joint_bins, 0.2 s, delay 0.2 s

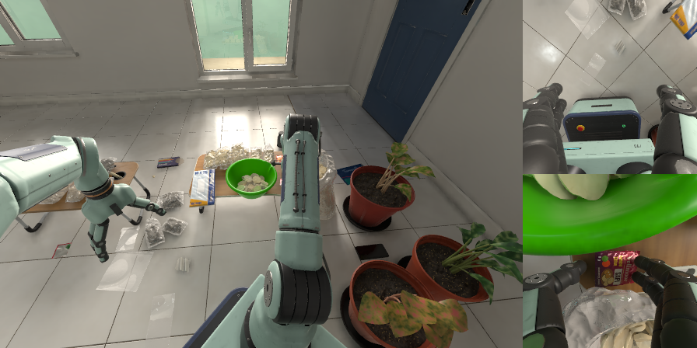R joints 47 46 -13 73 -16 51 -11, 430 -762 268, 1 -1 -100, 54 -84 1, 79, tips 0 -51 176, 15 50 178, -15 51 178. L joints -59 44 -35 89 -14 75 96, 527 -70 551, 0 0 -100, 0 -100 0, 152, tips 0 92 177, 15 -91 178, -15 -91 178. Torso joints 7. Camera 23 -63 1098, 46 -56 -69, -77 -64 0

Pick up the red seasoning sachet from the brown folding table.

128 128 128 128 128 128 128 133 128 128 128 128 128 129 128 128 128 128 128 128 128 128 128 128 255 128 128 128 128 128 128 128 128 128 128
